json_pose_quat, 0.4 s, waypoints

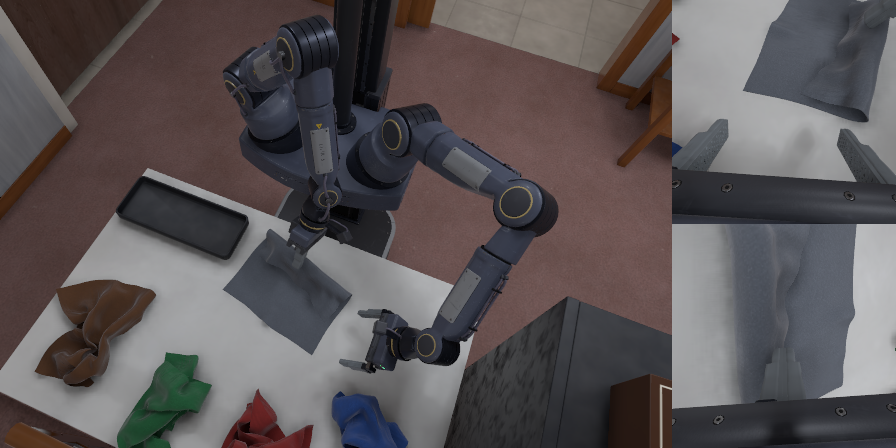R 377 50 854, 49 -10 -86, 85 -17 50, 0. L 499 244 856, 0 -71 -71, -100 0 0, 110. Base. Camera 798 261 1940, -45 -13 -88, -36 93 5
{"right": {"position": [0.377, 0.050, 0.854], "rotation": [0.201, 0.746, 0.613, 0.165], "gripper": 0.000}, "left": {"position": [0.499, 0.244, 0.856], "rotation": [0.271, 0.653, -0.653, 0.271], "gripper": 0.110}, "base": [0.000, 0.000, 0.000]}

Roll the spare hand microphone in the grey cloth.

{"right": {"position": [0.361, 0.053, 0.854], "rotation": [0.201, 0.746, 0.613, 0.164]}, "left": {"position": [0.499, 0.245, 0.856]}}
